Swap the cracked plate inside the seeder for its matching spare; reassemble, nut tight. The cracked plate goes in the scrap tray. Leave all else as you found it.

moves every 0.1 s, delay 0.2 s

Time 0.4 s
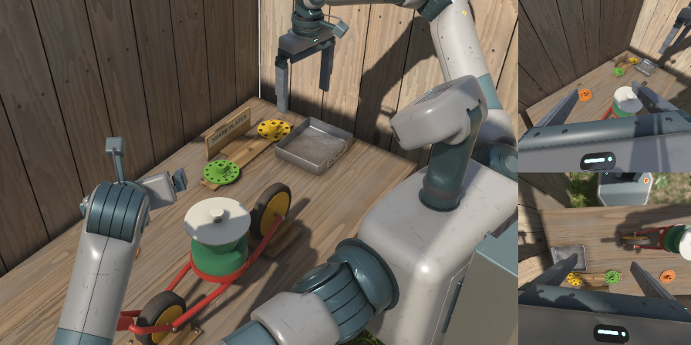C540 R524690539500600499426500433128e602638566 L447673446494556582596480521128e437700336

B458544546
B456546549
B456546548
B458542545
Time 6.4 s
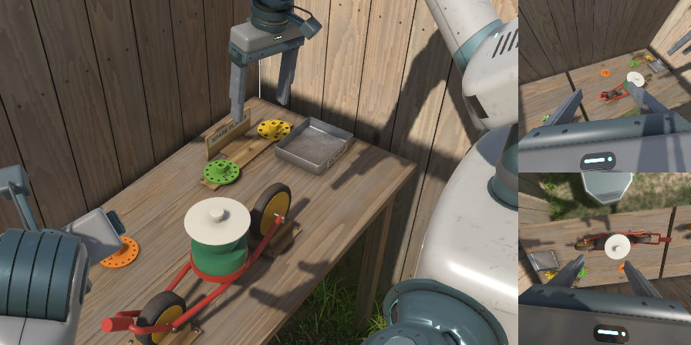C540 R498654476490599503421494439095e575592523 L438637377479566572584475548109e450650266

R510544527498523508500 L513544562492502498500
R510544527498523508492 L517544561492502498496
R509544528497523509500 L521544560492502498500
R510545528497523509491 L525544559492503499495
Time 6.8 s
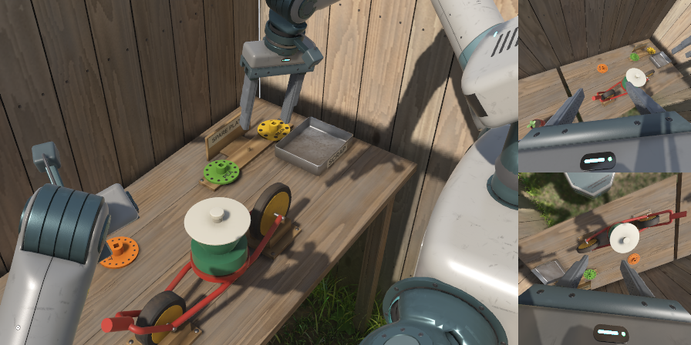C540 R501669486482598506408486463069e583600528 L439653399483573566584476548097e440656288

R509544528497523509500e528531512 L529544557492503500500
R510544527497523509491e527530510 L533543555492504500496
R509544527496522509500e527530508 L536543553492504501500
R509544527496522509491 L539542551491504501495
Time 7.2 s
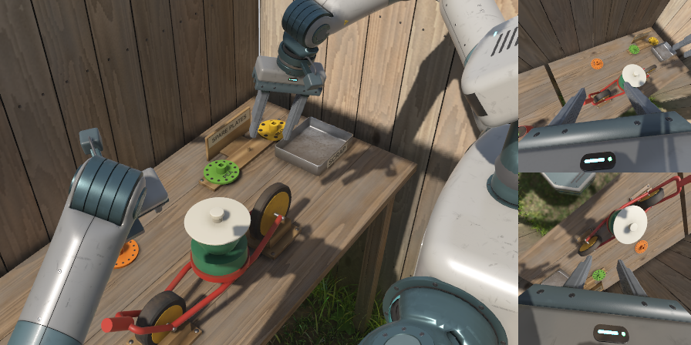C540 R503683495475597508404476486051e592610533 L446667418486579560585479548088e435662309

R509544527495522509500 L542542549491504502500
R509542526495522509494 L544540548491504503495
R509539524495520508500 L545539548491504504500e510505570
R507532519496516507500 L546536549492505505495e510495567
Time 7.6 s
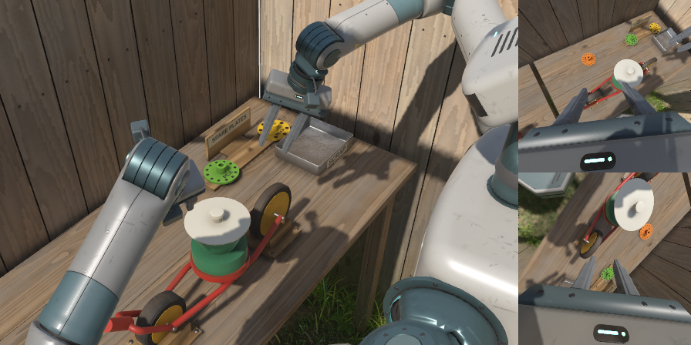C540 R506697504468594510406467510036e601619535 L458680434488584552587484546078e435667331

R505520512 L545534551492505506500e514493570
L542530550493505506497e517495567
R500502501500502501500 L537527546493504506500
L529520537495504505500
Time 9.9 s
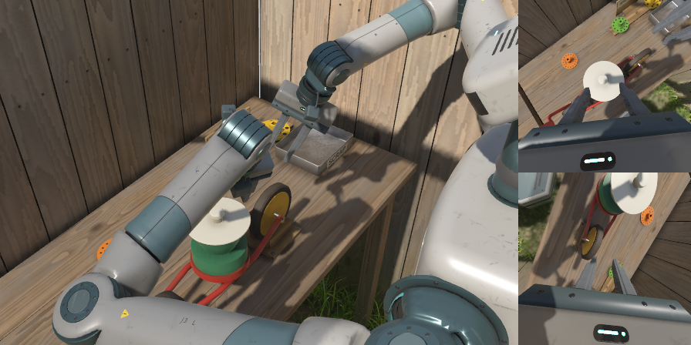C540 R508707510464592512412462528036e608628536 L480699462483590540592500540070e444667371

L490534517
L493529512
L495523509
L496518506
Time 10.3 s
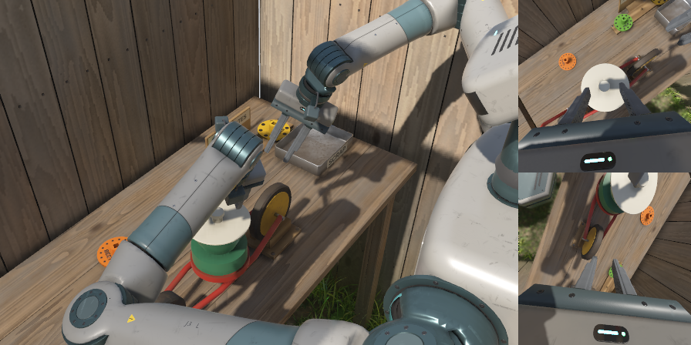C540 R508707510464592512412462528036e608628536 L477710468482590540591500540070e446672371

L498512504
hold
hold
L500500499
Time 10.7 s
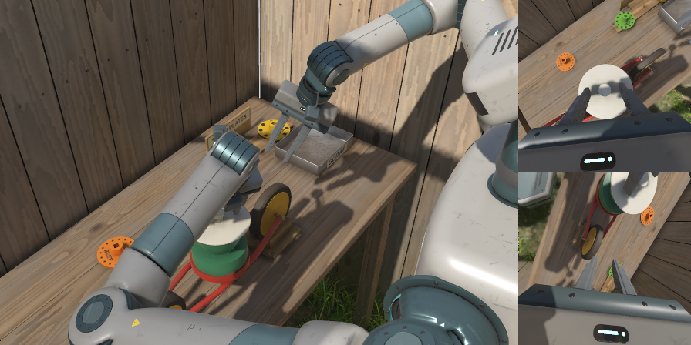C540 R508707510464592512412462528036e608628536 L475716470482590540591500541070e447676371

hold
L500499498500500500460
L500499498500500500460
L500499499500500500460
L500499499500500500470
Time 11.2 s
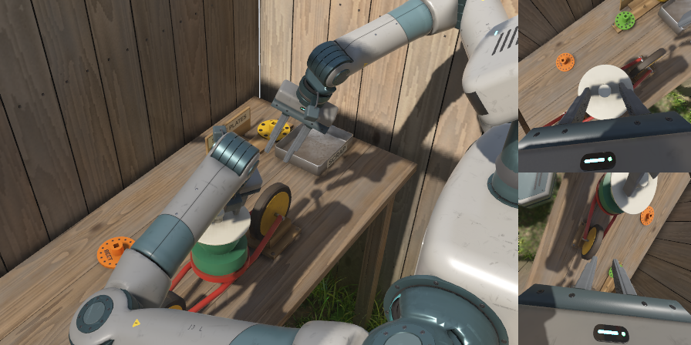C540 R508707510464592512412462528036e608628536 L475716470482590540591500541069e447676371

hold
hold
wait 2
R496500484 L499488498
R492501469 L495477496500499500500
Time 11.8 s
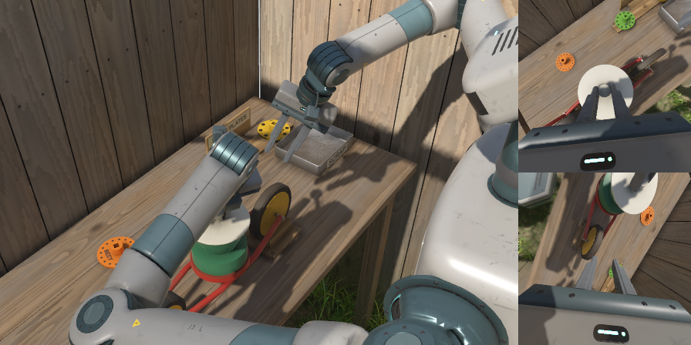C540 R508707510464592512412462528036e608628536 L475716470482590540591500541028e447676371

R487503451e456496500 L485468493500497500500
R483504440e444495499 L472468488500495500500
R481504433e434495496 L456477483500493500500
R480504430e427497492 L444486480500492500500
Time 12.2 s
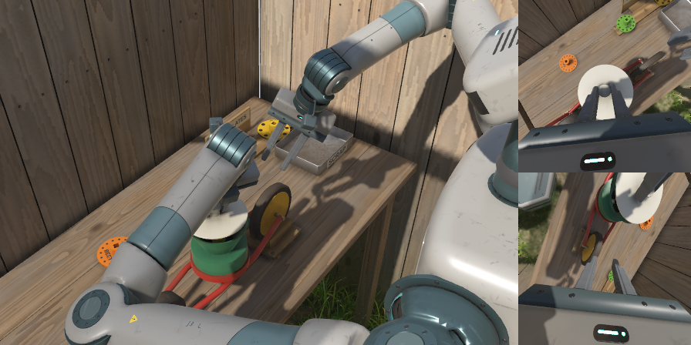C540 R505708501464592512412462528036e602627536 L473710470482590539591500542028e446673371

R481505428e424500488 L436497477500491500500
R481505429499500501500e423502482 L432504476501491500500
R483505435e428503480 L431510475501490500500
R486503444 L431515474501490501500
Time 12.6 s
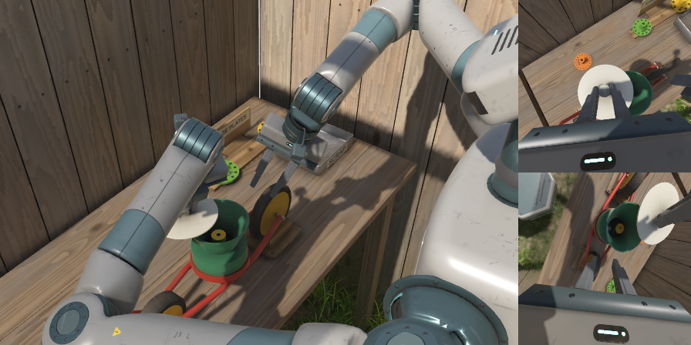C540 R499709481464592512412462528036e581626534 L456706464479590537587500549028e442669364

R491502461 L431519474500490501500
R496501477 L432522474500490501500
L433525476500490501500
L434527477500490501500
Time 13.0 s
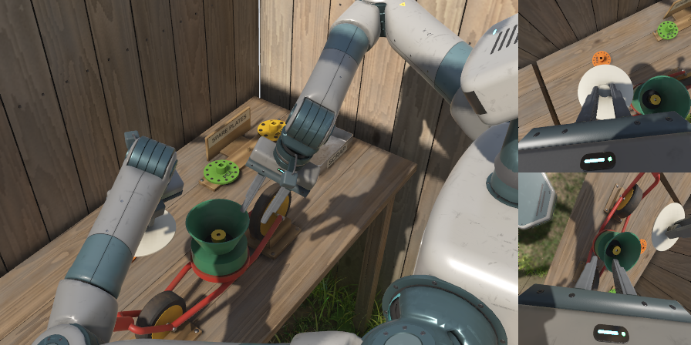C540 R495711465463592512412461528036e561626528 L435711457475590535582500558028e439670352

L436530477500490501500
L436533476500490500500
R500499499 L438536477500491500500
L439539477500491501500
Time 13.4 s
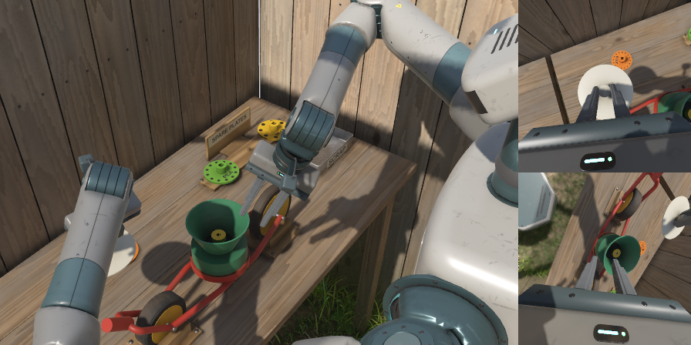C540 R495711463463592512412461528036e558627527 L415720450471590532575500566028e438672345

L442543478500490501500
L445546479500490501500
L451551481500490501500
L457556483501490501500
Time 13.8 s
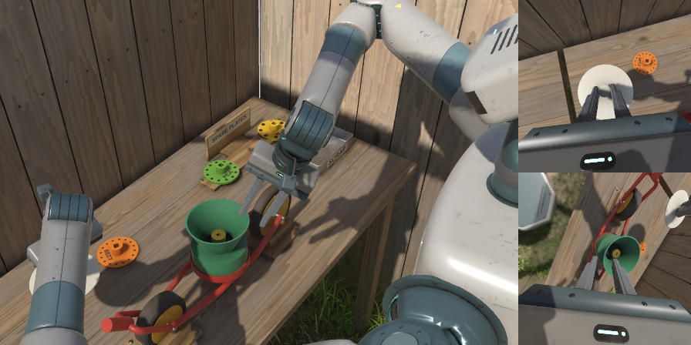C540 R494711463463592511412461528036e558627527 L396732443469590529568500573028e438675341

L465560486501491501500
L474561490500491501500
L485556494
L493548496500496501500
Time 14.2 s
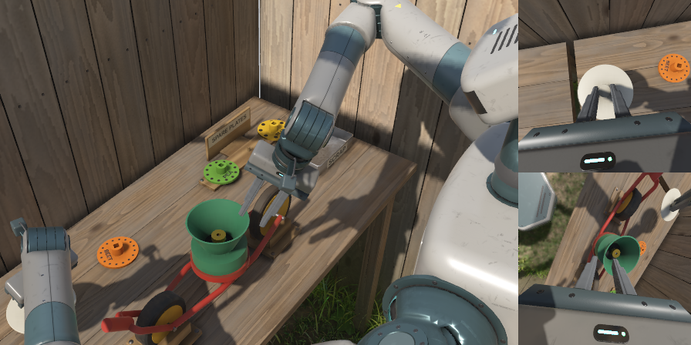C540 R494711463463592511412461528036e558627527 L382750438466590526560499580028e441681343

L499535498
L501524499
hold
L501505500
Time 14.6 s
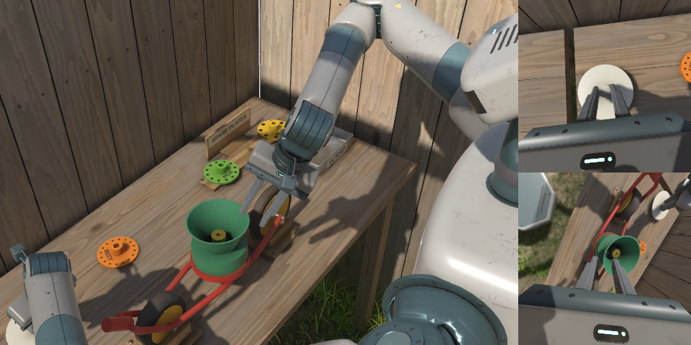C540 R494711463463592511412461528036e558627527 L379763437464590525557500582028e445687347

hold
hold
hold
R497509501 L501499499500500500522
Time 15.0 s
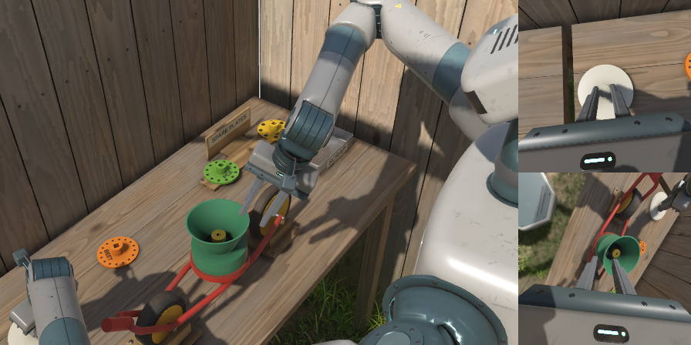C540 R494711463463592511412461528036e558627527 L379767437464590525557500582028e446688348

R494519502
R490528503
R489531503
R490528503
R492524502e493516496 L502497499
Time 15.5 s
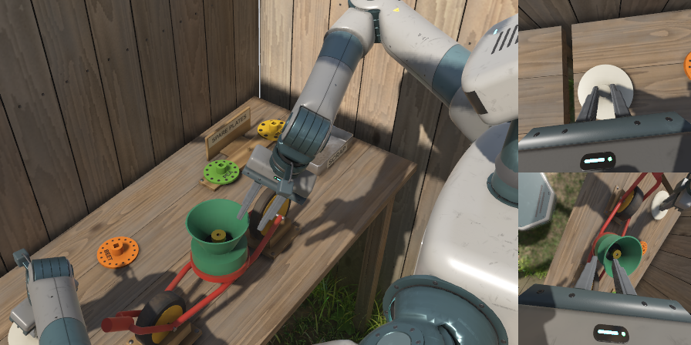C540 R493714464463592511412461528036e558630527 L379767437464590525557500582028e446688348

R494519501 L505489497
R495515501 L508479494
R497509500500500500500 L509469494498504500500
R499505500 L508464494496508501500
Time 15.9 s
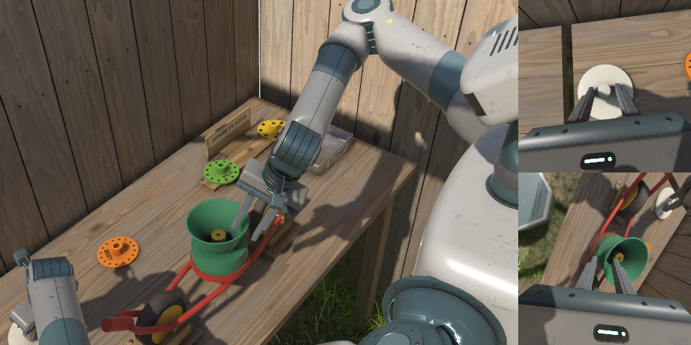C540 R490724465463592512412461528036e556636527 L380767437464590525557500582050e445689347

L506462496494513501500
L504462497493515501500
L502463498492516501500
L502468499493514501500
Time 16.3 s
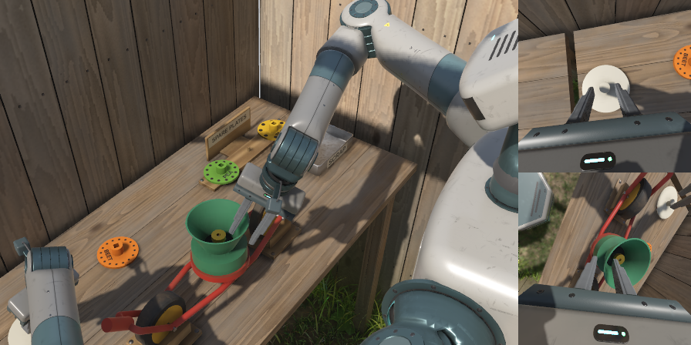C540 R489726465463592511412461528036e555637526 L382757436465590524562503579050e442685343

L502477499495510501500
L502487499
hold
R501499499500500500464 L501497499
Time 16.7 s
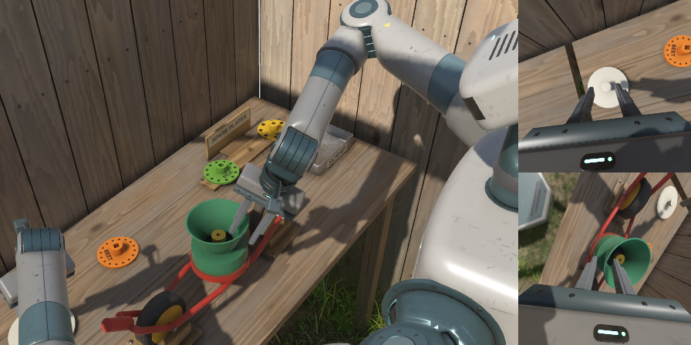C540 R489726465463592511412461528036e555638526 L382747436467592523573509568050e439679342

hold
hold
hold
hold
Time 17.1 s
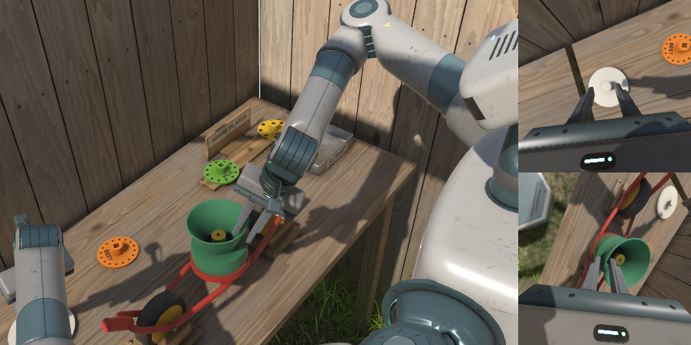C540 R489726465463592511412461528006e555638526 L382746435467592522574510566050e439678342

hold
R502486498 L507494502498506501500
R502470498 L515490504495511501500
R502454498 L523485507492517501500
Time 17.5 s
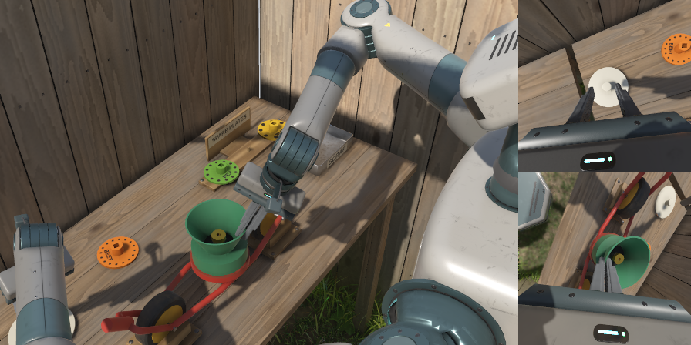C540 R488726465462592512413460528003e555638526 L382746436467592522574510567050e439678342

R503447500500500500500e508462500 L529483508491520502500
R506449508500502501500 L533483510490522502500
R510456520501505500500 L534486511490523502500
R516462535500508500500 L534487512490524501500
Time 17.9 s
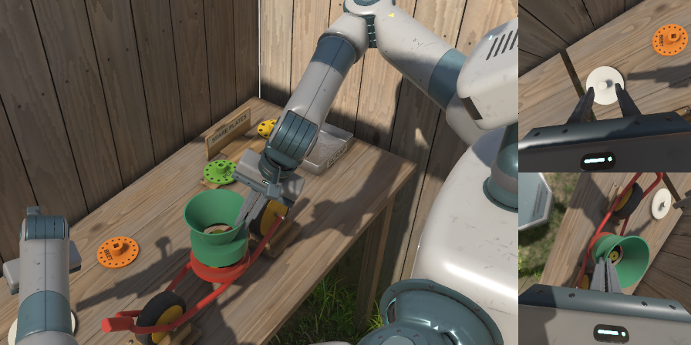C540 R489716465464592511412462528003e557630527 L387742437469593521582515555050e438676343

R523466550500510500500 L535488513491524500500
R529470560500512501500e568488518 L536488513491524500500
R533475565500512501500e573492516 L537489512491524500500
R534481568501513500500 L537489512491524501500
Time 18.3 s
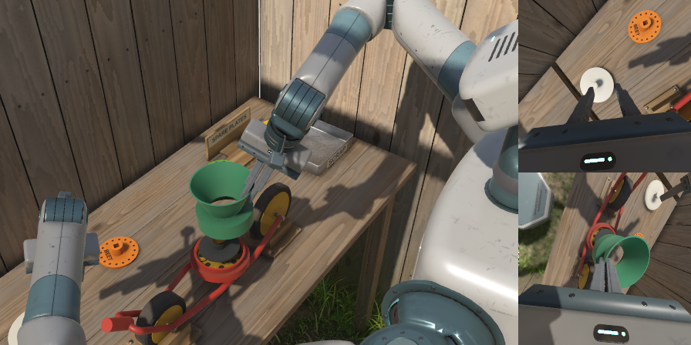C540 R492703474465593514414462534003e567622530 L397739441472594519593521531050e437672346

R534488569501513500500 L537490511491524501500
R534496569501513500500 L536491511492524500500
R534503570501513500500 L535490511492524500500
R534512568501513500500e559518502 L535490511492524499500
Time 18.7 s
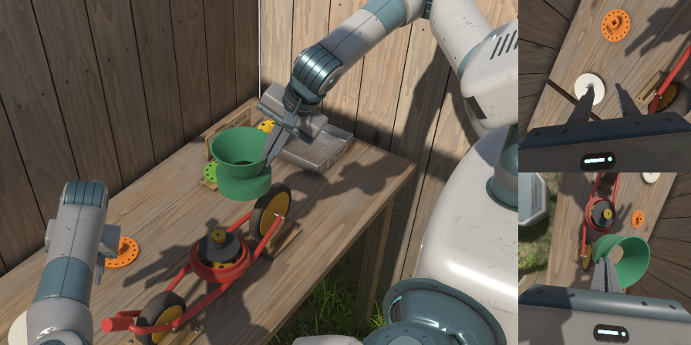C540 R502697494466592518419462545003e590620535 L408736445476596516597523505050e437669349

R533521566501513500500e552520500 L536491511492525500500
R530532561501513500500e542521499 L536491512493525499500
R527542555501513500500e533522499 L536491511493525499500
R524553547501513500500e520523499 L536491511493524499500
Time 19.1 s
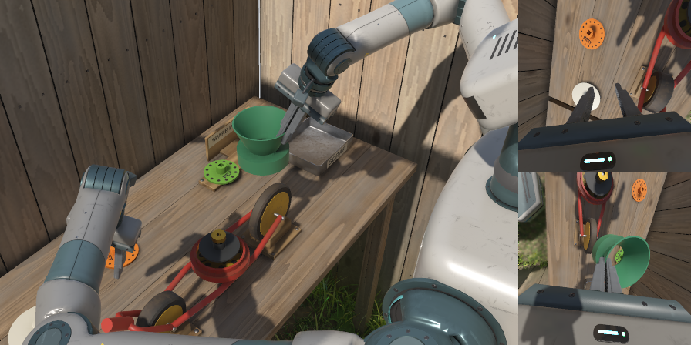C540 R512700516469592522426462555003e609626536 L419733449480597513595523478050e438667354

R520560539501513500500e510523500 L536491511493525499500
R517566531500513500500e500523501 L536491511494524499500
R514570523500512500500e491524503 L536491511494525499500
R510572515500512500500e484523503 L536491511494525498500
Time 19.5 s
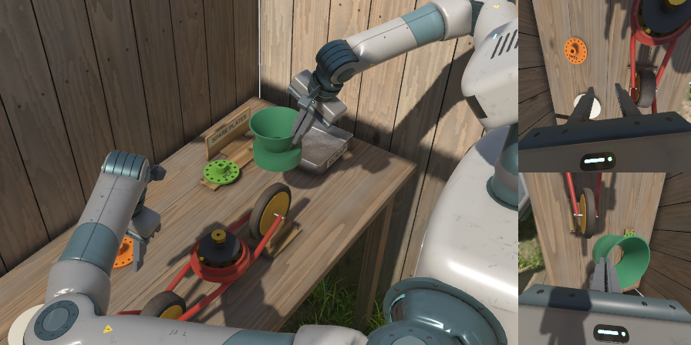C540 R519712530472592526433462564003e618633535 L428731452483598511587520455050e438664360

R507571509501511500500 L536491511494525498500
R504563504501509500500 L536491511495525498500
R502551501 L536491511495525498500
R501537499 L537492511495525498500
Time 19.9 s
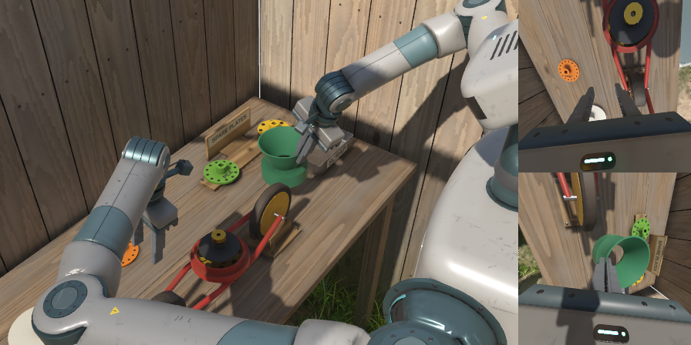C540 R523736538477593530443462573003e615640536 L441728457488599508570515430050e440662366

R502525498 L537492511495525498500
R501513498 L537491511496525498500
L536491511496525497500
L536491512496525497500
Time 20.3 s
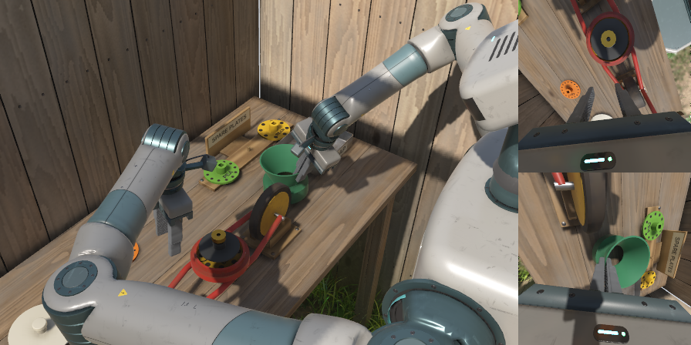C540 R523751539478592531447462575003e610646536 L452726461491599506550509414050e442659372

R501502498 L536492512496525497500
L536493512497525497500
L535493512497525497500
L533493510497523497500
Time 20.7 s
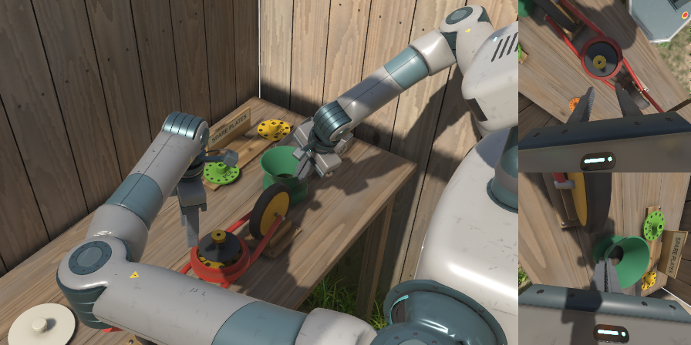C540 R523752539477592532447460575003e610647536 L463723464495600503525504403050e445657379

L530493509497521497500
L521495506498515498500
hold
hold
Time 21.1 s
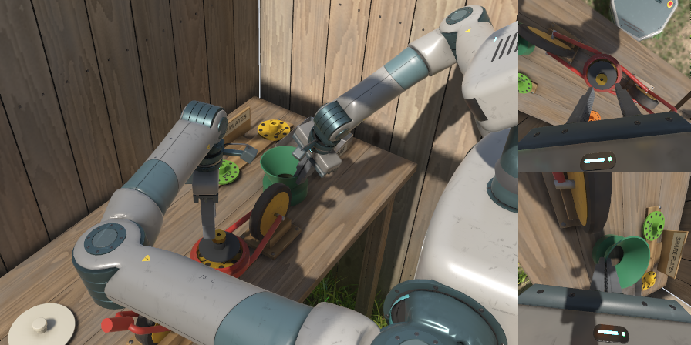C540 R523752539477592532447460575003e610647536 L473721468499600501501501400050e449656386

hold
hold
hold
R500499499500500500500
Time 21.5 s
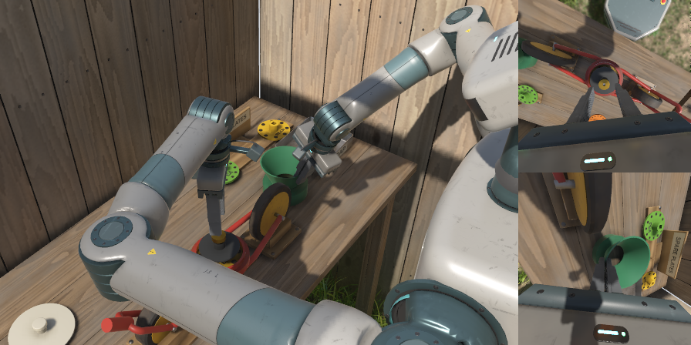C540 R523752539477592532447460575003e610647536 L476721469500600500493500400050e450655388

hold
hold
hold
R500498498500500500500
hold
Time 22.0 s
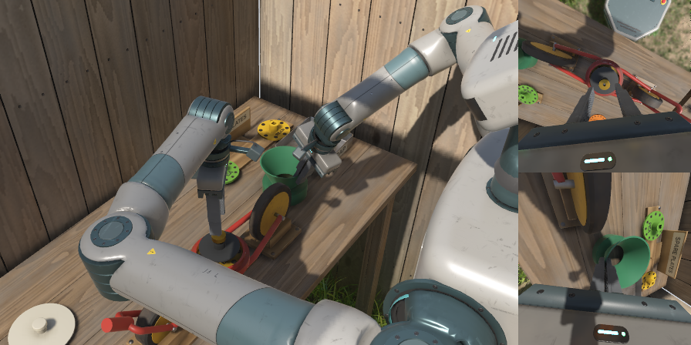C540 R523752539476592532448460575003e611647536 L476721469500600500493500400050e450655388

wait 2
R501499499500500500527 L501510499
L501522499
L501529498
L501528498
L501523498
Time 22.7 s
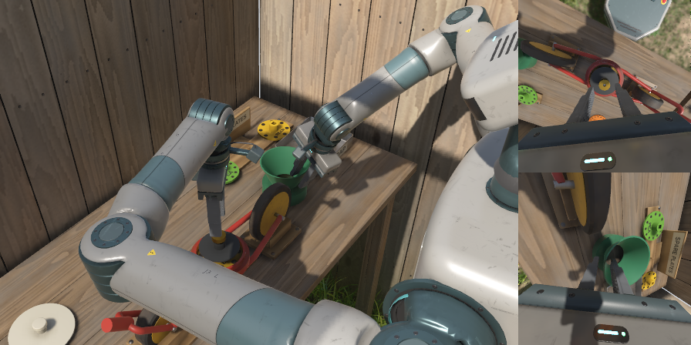C540 R523752539476592532448460575030e611647536 L476723469500600500493500400050e451657388

R501497498 L501520499501500500500
R503488494500500498500 L500513499
R506476491
R510464493
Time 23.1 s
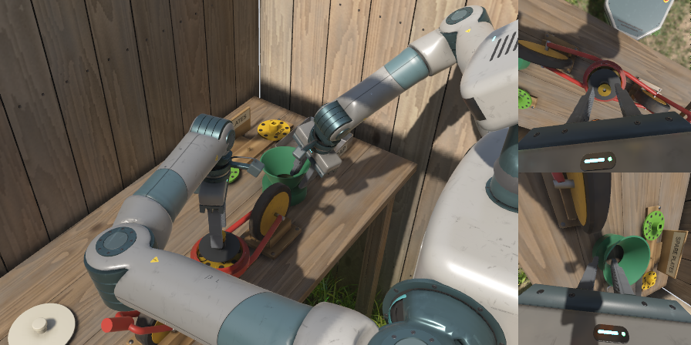C540 R523752539476592532448460576030e611647536 L476731469500600500493500400050e451661388

R515456499
R517454508
R518458513
R513471511
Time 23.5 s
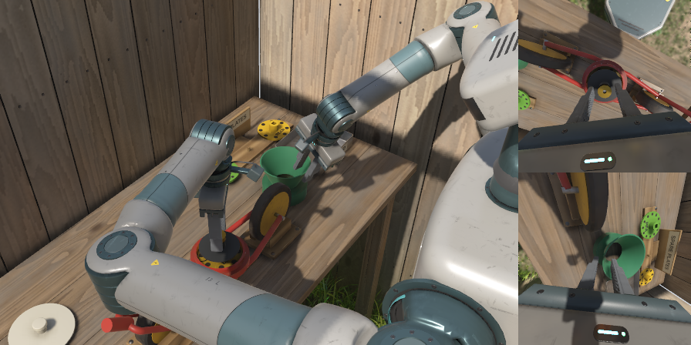C540 R526743538478592532447461576030e615644536 L476734469500600500493500400050e451662387

R507483507
hold
L500500498500500500460
L500499498500500500460
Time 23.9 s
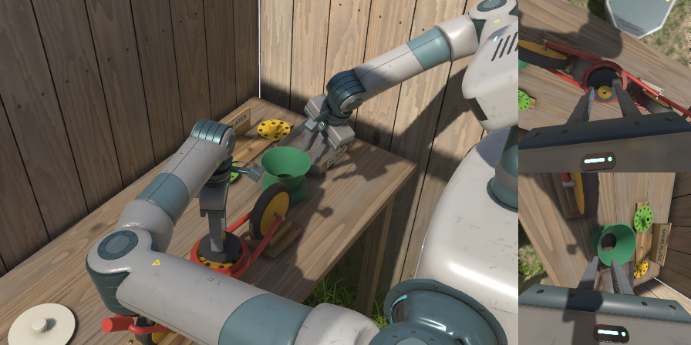C540 R530733541478592532447461576030e623641534 L476733469500600500493500400050e451662387

L501499498500500500460
L501499498500500500490
L501499498500500500490
L501499498500500500490
hold
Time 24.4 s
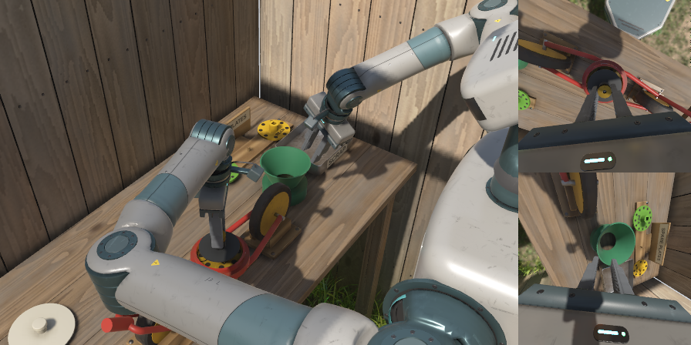C540 R530733542478592532447461576030e624641534 L476734469500600500493500400030e451662387

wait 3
R498492496498504502503 L501499498500477500500
R495486493495509505506 L501499498500454500500
R489480488493514508500e498494501 L501499498500434500500
R485478485491517510504e495493501 L501499498500426500500e504507503
R481478482490519510500 L501499498501423500500e505515501
R479479480489520510503 L501499498501422500500
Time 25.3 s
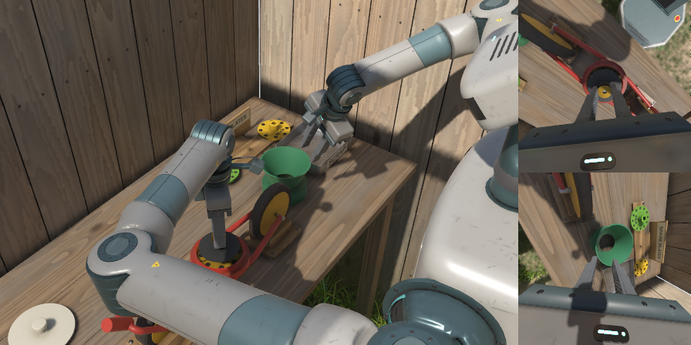C540 R529730540477593530454462580036e624640534 L476734469500600500527500404030e452664387

R478480478489520510500 L501499499501422500500
R477481478489520510503 L501499499501422500500
R477482477488520509500 L501499499500422500500
R477484478488520509504 L501499499500422500500
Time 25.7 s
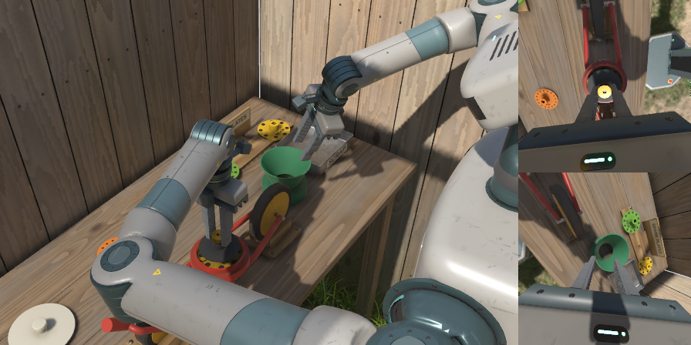C540 R524725536473593526472467590043e622638535 L476734469500600500583500444030e453668387

R477484477488520509500 L501499498500422500500e509519503
R477485477488520509503 L501499498500422500500
R477485477487520508500 L501499498500421500500
R476485477487519508503 L501499498500421500500
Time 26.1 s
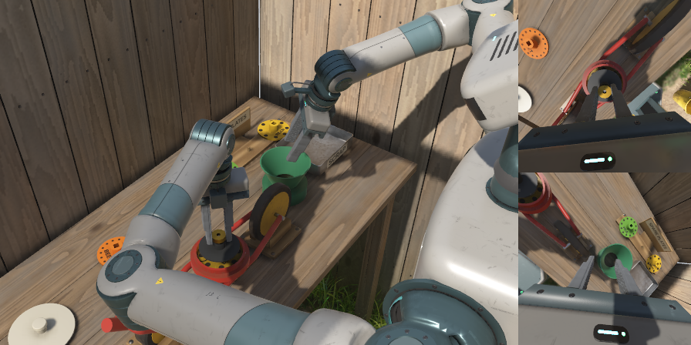C540 R516719529468593520498479598050e618638535 L476734469500600500595500532030e455672387

R477486478488518507500e482496502 L501499498500422500500
R480488480489516506500 L501499498500422500500
R486491486492512504500 L501499498500422500500
L501499498500422500500e515522504
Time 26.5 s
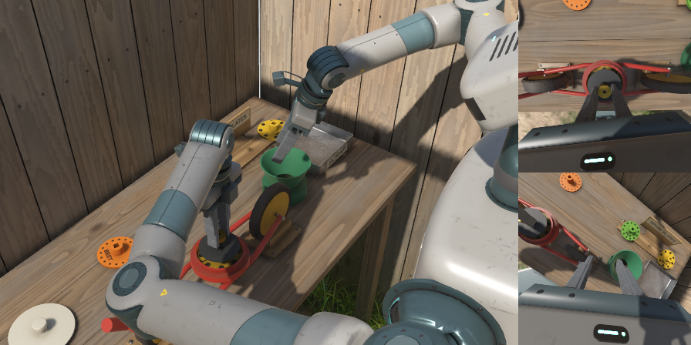C540 R508715522464592514520493598056e613637536 L476733469500600500541500591030e457678387

L501499498500422500500
L501499498500425500500
L501499498500444500500
hold
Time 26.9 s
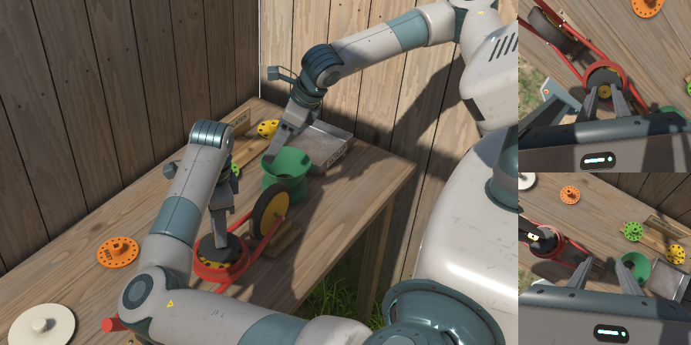C540 R505713519462592512530500595056e610636536 L476733469500600500462500592030e461685388

hold
hold
hold
hold
